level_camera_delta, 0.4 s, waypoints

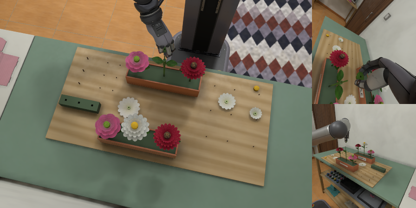R 16 781 456, 0 100 0, 54 0 -84, 19, tips 12 24 105, 20 56 105, 5 57 106, -8 35 50. Base. Camera 1859, -1 95 32, 100 1 0

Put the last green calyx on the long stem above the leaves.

R501525510500500500485t500506498i500497499m500496499r500500500 B500500500
